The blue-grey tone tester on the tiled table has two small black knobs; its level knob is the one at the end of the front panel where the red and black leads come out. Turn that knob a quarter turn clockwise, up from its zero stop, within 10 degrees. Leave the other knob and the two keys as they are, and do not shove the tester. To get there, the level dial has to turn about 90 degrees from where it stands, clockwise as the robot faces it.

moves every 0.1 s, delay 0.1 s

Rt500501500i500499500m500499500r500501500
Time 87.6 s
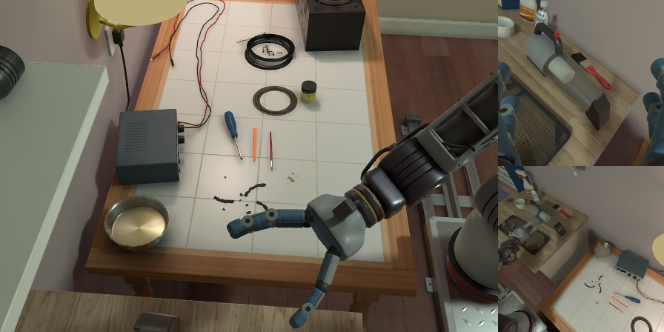C547 R508665354417529452444467576126t518426647i518574647m482574647r482426647e632593411

Rt500501499i500497500m500497500r500503500
Rt500515505i500482505m500482505r500518505
Rt500529507i500482505m500482505r500518505
Rt500529506i500481504m500481504r500519504
Ri500481502m500481502r500519502
Rt500511499i500481501m500481501r500519501
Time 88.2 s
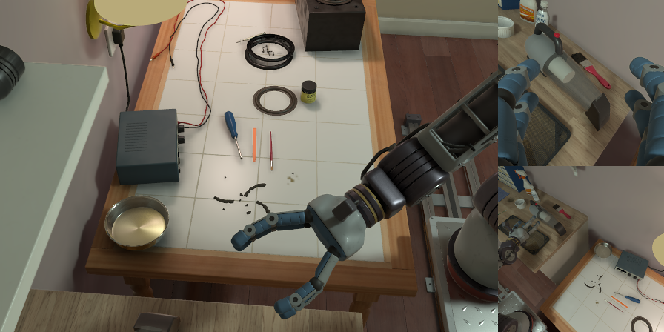C547 R508665354417529452444467576081t518456653i518553652m482553652r482447652e632593411

Rt500508499i500483500m500481500r500519500
Rt500508498i500487499m500481499r500519499
Rt500510497i500491499m500482498r500518498
Rt500511496i500493498m500482497r500518497
Rt500510496i500495498m500482496r500518496
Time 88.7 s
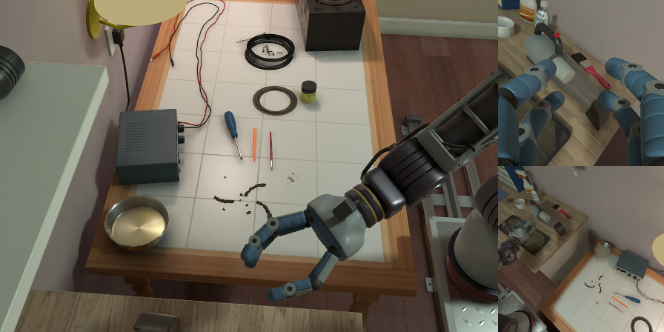C547 R508665354417529452444467576044t518471651i518531651m482524651r482476651e632593411

Rt500506497i500495498m500485495r500515495
Ri500495497m500490495r500510495
Ri500495497m500494496r500506496 B500499500
Rm500497498r500503498 B500494500
B500485500
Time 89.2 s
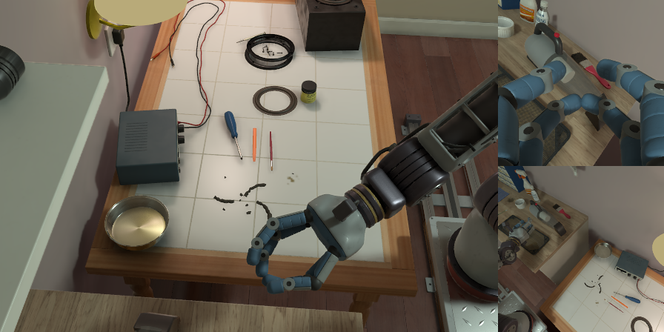C547 R508665354417529452444467576027t518479647i518522647m482507645r482493645e632593411

B500474500
B500463500
B500453500
B500444499
B500438499
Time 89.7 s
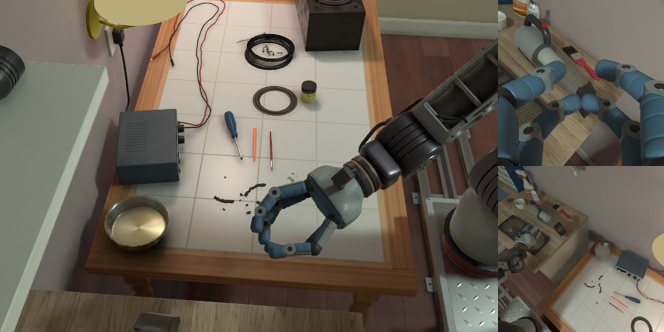C547 R510665370417529452444467576026t518479647i518521647m482507645r482493645e633593425

B500432499
B500429500
B500426500
B501426500
B501426499
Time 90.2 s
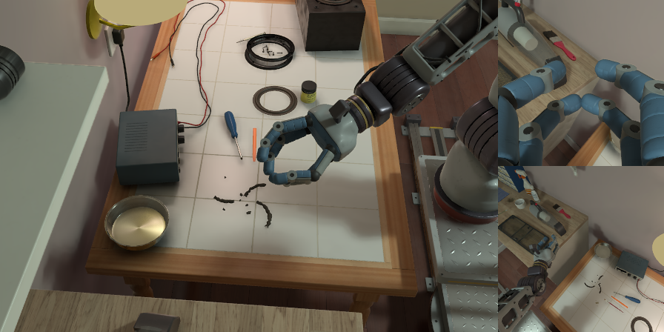C547 R512665405417529452444467576026t518479647i518521647m482507645r482493645e636593458

B500429499
B500434500
B500440500
B500447500
B500456499
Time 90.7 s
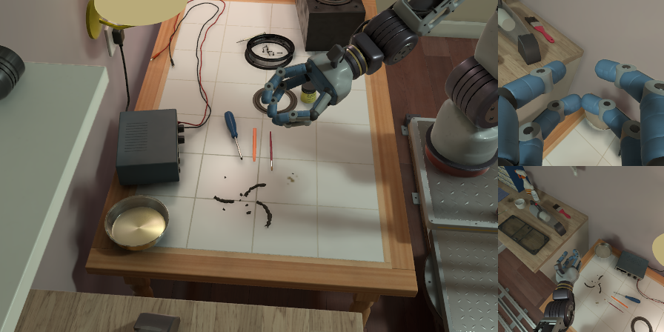C547 R514665439417529452444467576026t518479647i518521647m482507645r482493645e638593493

B501466500
B500476500
B500486500
hold
hold
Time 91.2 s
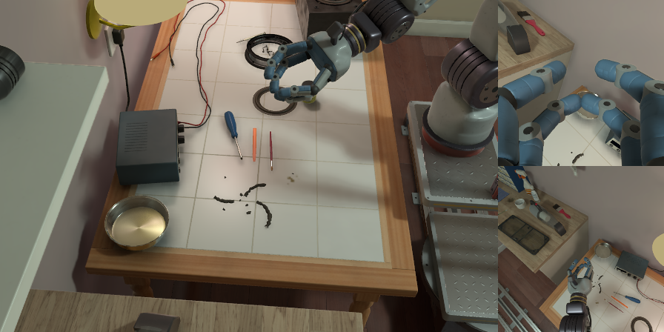C547 R515665453417529452444467576026t518479647i518521647m482507645r482493645e639593509

hold
hold
hold
R498504504500501500500
R496508509501502500500
R491516517502505499500
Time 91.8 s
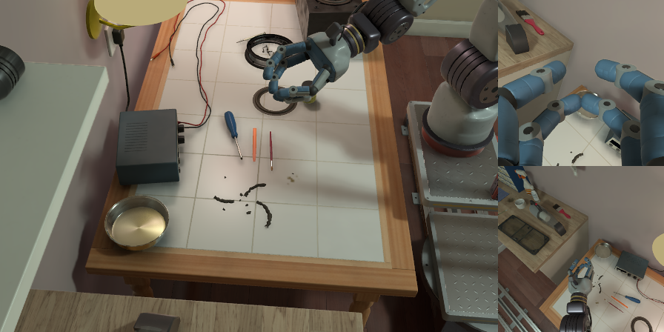C547 R515666453417529453445467577026t518479647i518521647m482507645r482493645e639593509

R487523524503507499500
R483531530504510499500
R481535534505511500500
R479537536506512499500
R479538537507512499500
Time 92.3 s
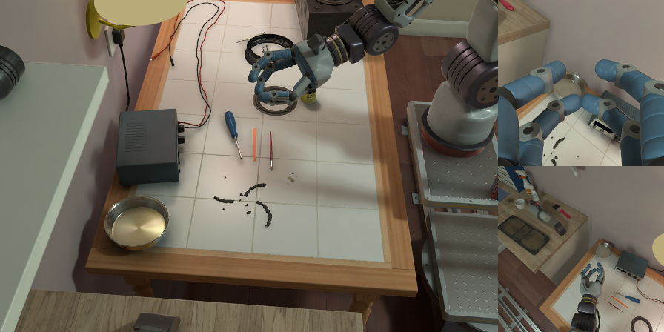C547 R507680467411532467456463582026t518479647i518521647m482507645r482493645e629593506

R479537536508511498500
R480538535509511498500
R479537534510512498500
R479538534511512498500
R479539534511511498500
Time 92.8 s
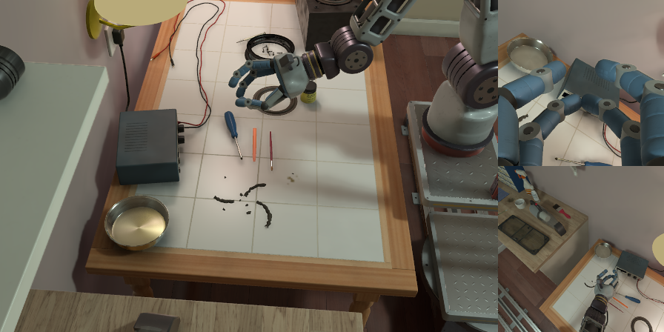C547 R497698486408538489470452583026t518479647i518521647m482507645r482493645e608596502

R479540533512511498500
R478540531513510497500
R478540531513510497500
R478541531513510497500
R478542529514510497500
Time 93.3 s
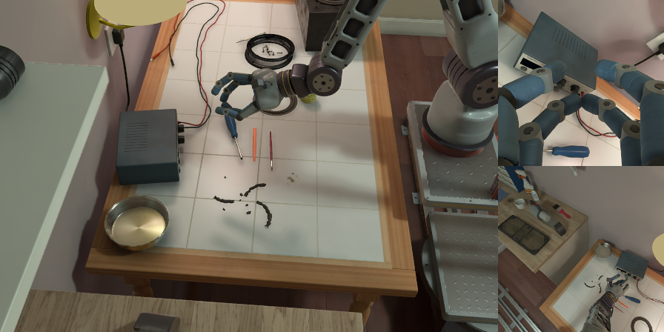C547 R486718503410542514482436575026t518479647i518521647m482507645r482493645e584605499

R478543526515510496500
R477544524515510496500
R478543520514509496500
R480540516513507496500
R484534510511505497500
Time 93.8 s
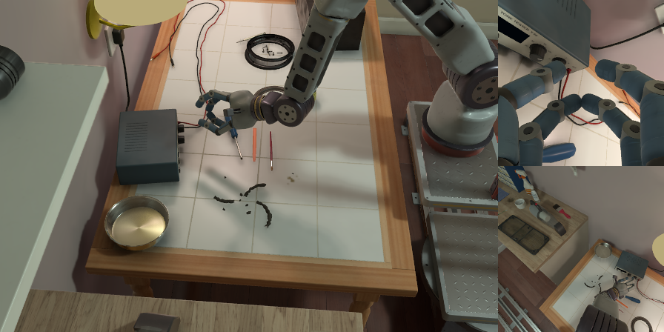C547 R474741516418541540488420558026t518479647i518521647m482507645r482493645e556627495

R487528506509504497500
R491519503506503498500
R495512501504502499500
R498505500
hold
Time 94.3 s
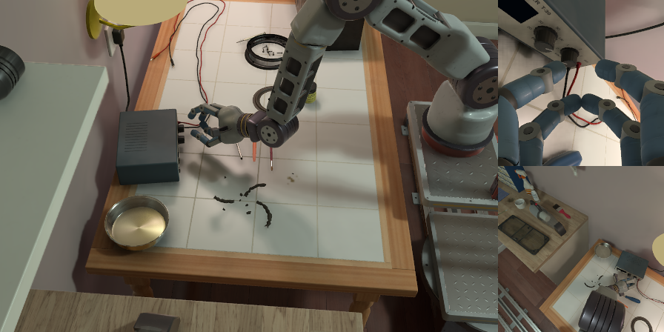C547 R470751518422540548488414550026t518479647i518521647m482507645r482493645e548636493

R500500500
hold
hold
R499501501
R498504501501500500500
R495508503
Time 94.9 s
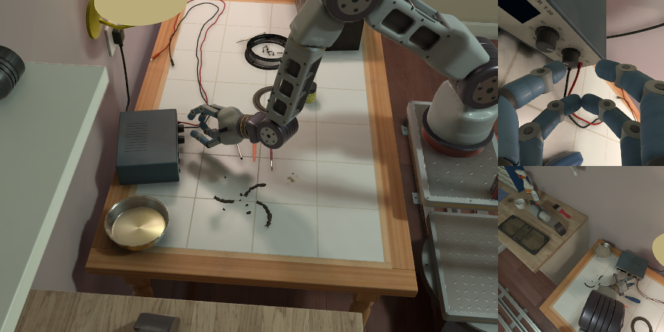C547 R470751518421539548488414550026t518479647i518521647m482507645r482493645e548637493

R493511505502500500500
R491512507502501500500
R491512506503501501500
R492510506503501501500
R492508505
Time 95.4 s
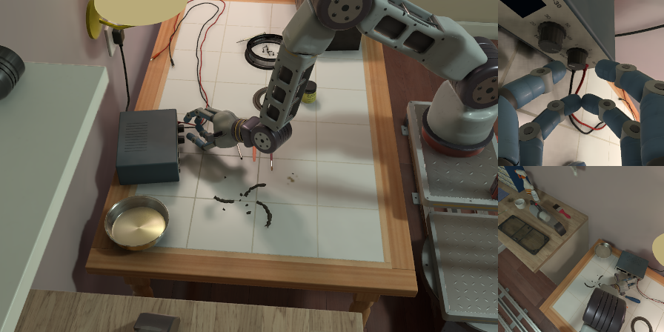C547 R466756521422538550488413548026t518479647i518521647m482507645r482493645e544643493

R493505505502500500500
R494504504
R497502503501500500500
R498501501
hold
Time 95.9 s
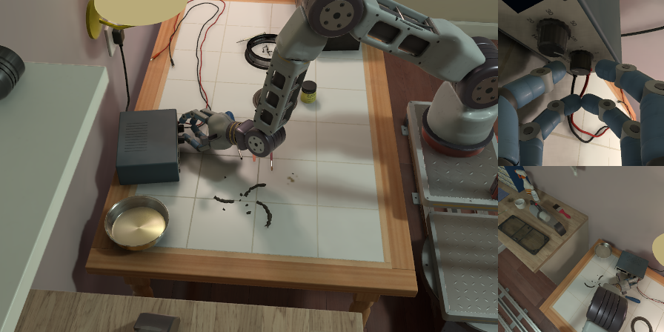C547 R463758523422536551489411545026t518479647i518521647m482507645r482493645e541647495

hold
R500500500
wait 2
Rt500504500i500496500m500500502r500500502
Rt500506500i500495500m500498502r500502502
Rt500506500i500495500m500497501r500503501
Rt500506500i500495500
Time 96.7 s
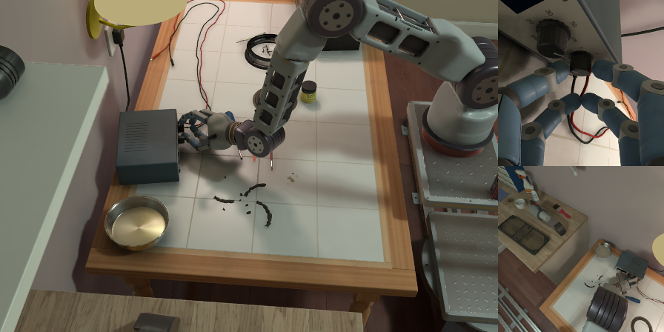C547 R463758523422536551489411545019t518483647i518518647m482507647r482493647e541647495

Rt500500499i500494499
Rt500512495i500484493m500482491r500518491
Rt500524488i500469483m500468479r500532479
Rt500532482i500459473m500458467r500542467
Rm500459468r500541468
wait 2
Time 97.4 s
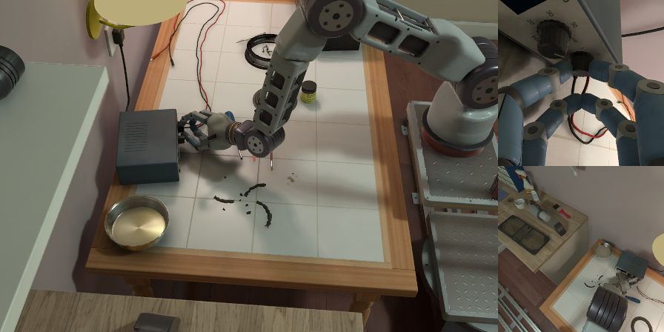C547 R463758523422536551489411545013t519486646i518514646m482505646r482495646e541647495

R500500501498500500500
R500500501494500499500
R500499501490500499500
R500499501486500498500
R500499501483501498500
R501500501482500498500
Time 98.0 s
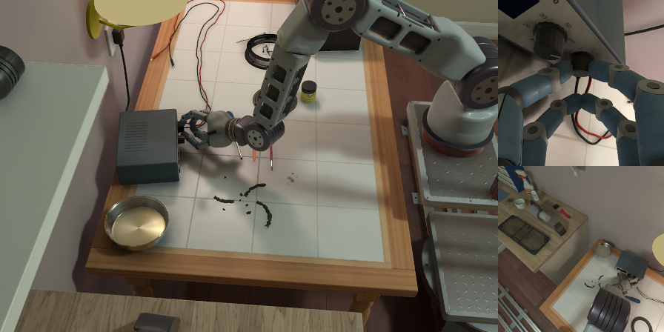C547 R463759523422542547488417555013t519486646i518514646m482505646r482495646e543644497

R500500501481500498500
R500500501481500498500
R500500501481500498500
R500500501481500498500
R500500501481500498500
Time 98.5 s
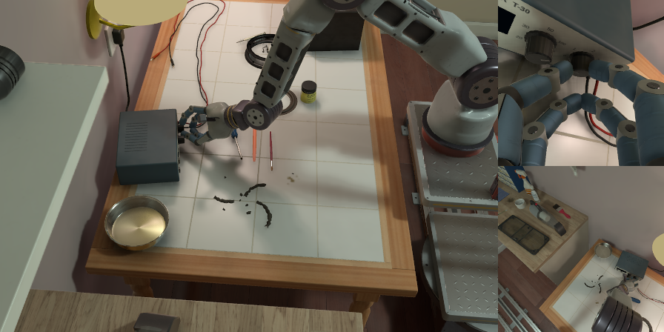C547 R463759523424557531486439578012t519486646i518514646m482505646r482495646e547637504

R500500500481500498500
R500500500481500498500
R500500500481500498500
R500500501482500498500
R500501501482500498500
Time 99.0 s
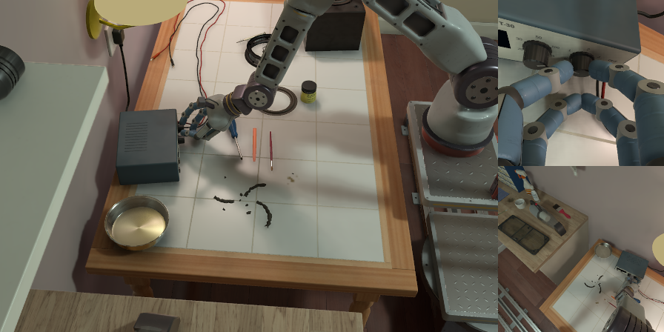C547 R463759522426566511485467593012t519486646i518515646m482505646r482495646e550633512

R500501500483500498500
R500501500483500498500
R500501500483500498500
R500501500482500498500
R500501500481500498500
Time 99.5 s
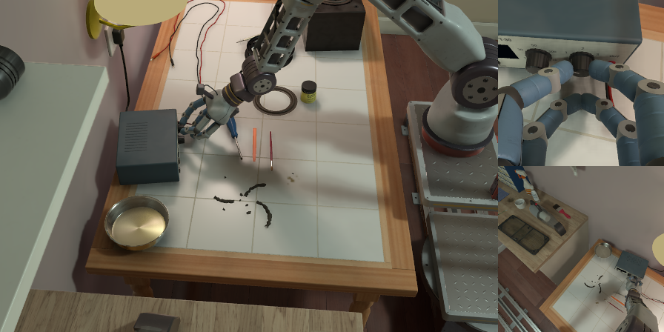C547 R463759522428568491484496599012t519486646i518515646m482505646r482495646e551633520

R500501500481500498500
R500501500481500498500
R500501499481500498500
R500501499481500498500
R501501499483499499500
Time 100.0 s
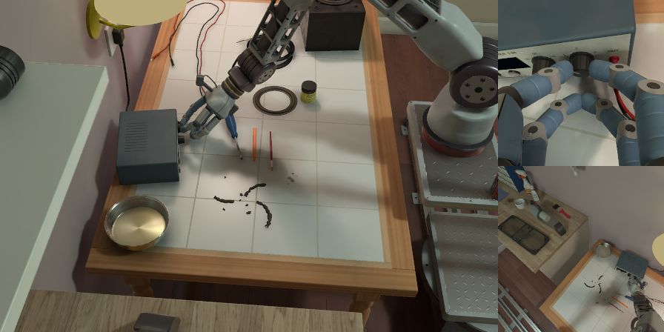C547 R463759522429564470485527595012t519486646i518515646m482505646r482495646e550636529

R501501499486499499500
R501501499489500499500
R501501499493500499500
R501501499496500500500
hold
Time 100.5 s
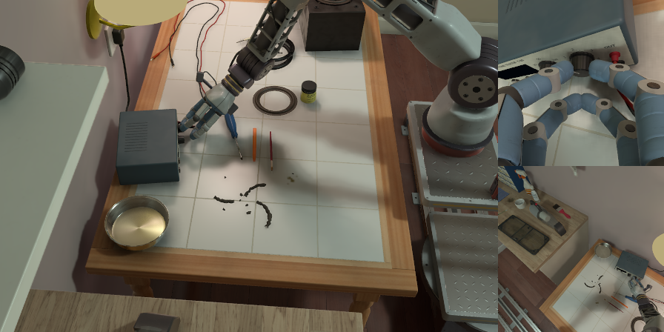C547 R463759521431557457485548587012t519487646i518515646m482505646r482495646e549640534

hold
hold
Rt500511494i500478489
Rt500487499i500509499
Rt500485498i500507498
Rt500484499i500508498
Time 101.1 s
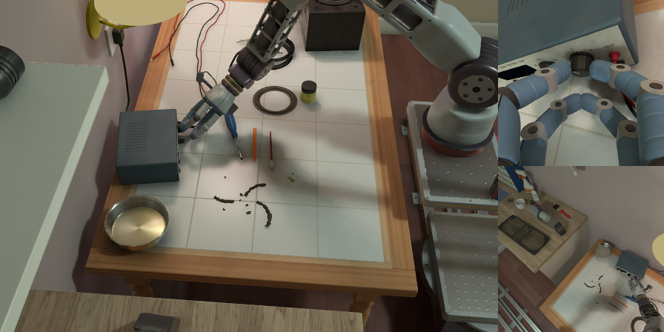C547 R463759521431557456485549586020t519481645i518517645m482505646r482495646e548641535

Rt500497501i500511500
Rt500506501i500512502
Rt500509501i500509503
R500501501i500504503
Ri500502503
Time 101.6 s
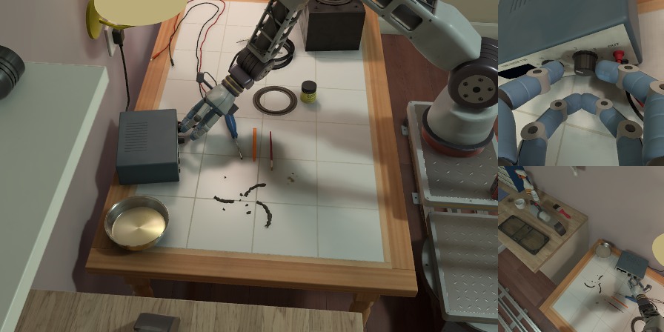C547 R463759521431557455485549586027t519478645i518521644m482505646r482495646e548641535

Rt500501501i500501502
Ri500501501
Ri500503501
Ri500505502
R500500500t500501500i500500501m500495495r500505495
R502499501502500500500t500498500i500504501m500518500r500482500
R505495502505500500500t500494500i500508501m500521500r500479500
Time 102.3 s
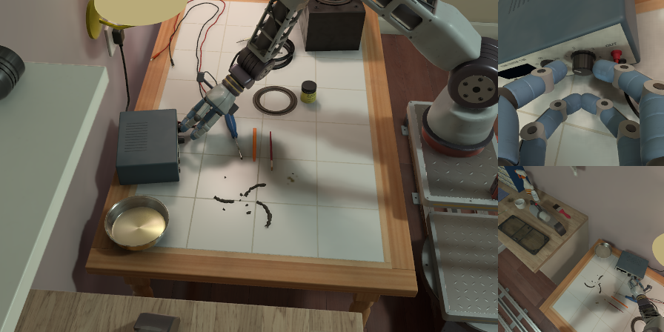C547 R463759521431557456485549586023t519480646i518519646m482506646r482494646e548641535

R509491504508500500500i500510501
R513484506512500501500i500510501
R519479506515500502500i500503500
R521474506516500502500i500499499
R521475505515500501500
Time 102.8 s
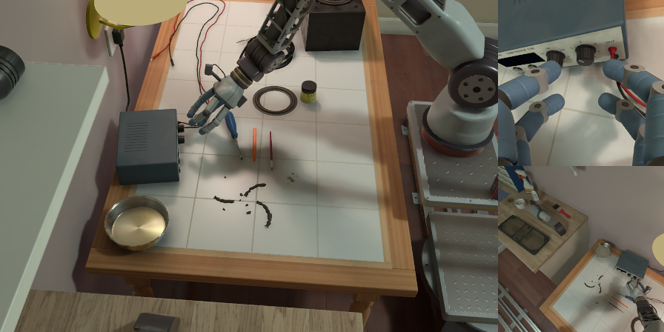C547 R470752524429563467484532593038t519474646i518528647m482526646r482474646e554632532

R517479503512500501500i500498500
R512486501508500501500
R507492501505500500500
hold
hold
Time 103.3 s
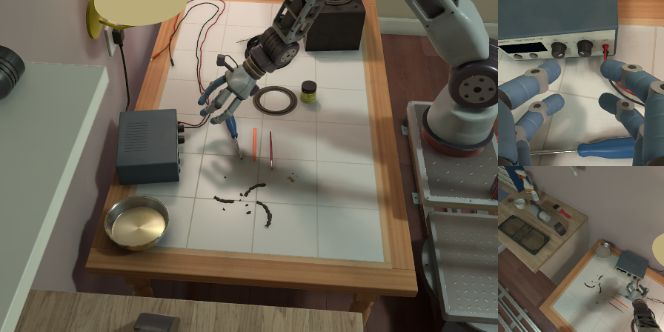C547 R477745525429567477484516597036t519474646i518526647m482526646r482474646e564621527

hold
hold
hold
hold
hold
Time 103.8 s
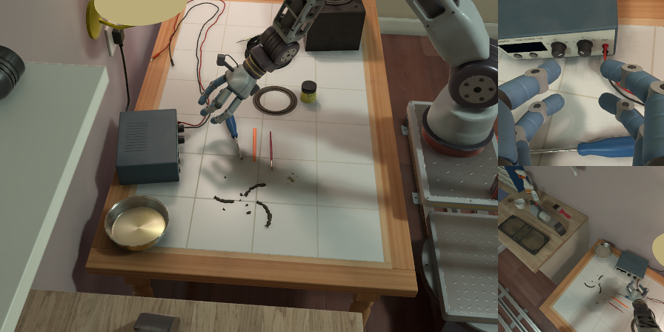C547 R477745525429567477484516597036t519474646i518526647m482526646r482474646e564620527

hold
hold
hold
hold
hold
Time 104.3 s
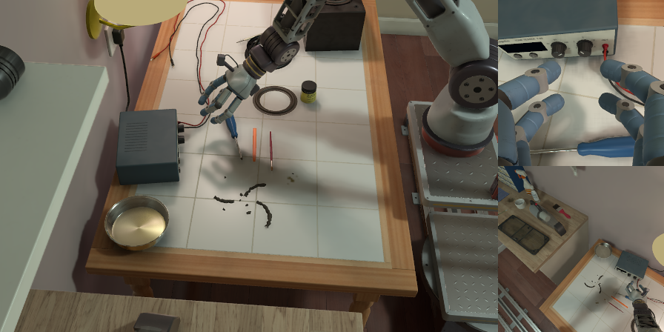C547 R477745525429567477484516597036t519474646i518526647m482526646r482474646e564620527

done
